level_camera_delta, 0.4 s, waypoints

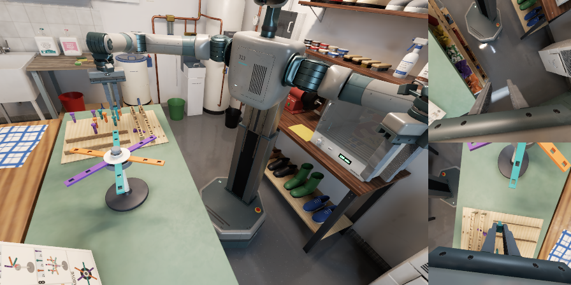R -405 443 794, 1 100 1, -89 1 -46, 17. L 445 322 339, 1 100 0, 100 -1 5, 44. Base. Camera 1595, 6 60 79, 100 -10 0

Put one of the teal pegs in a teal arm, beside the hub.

R552458350499505501492 L501500500 B500500500
